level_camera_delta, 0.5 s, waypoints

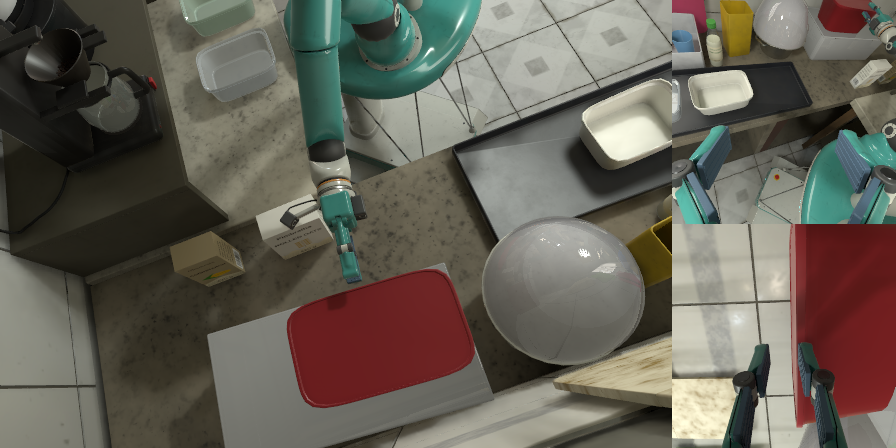R -111 754 175, 19 0 -98, 0 100 0, 28. L 376 630 851, -20 55 -81, -97 -25 8, 96. Camera 1068, -17 93 32, 98 18 0

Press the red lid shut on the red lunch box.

R506467469527511499472 L500500500
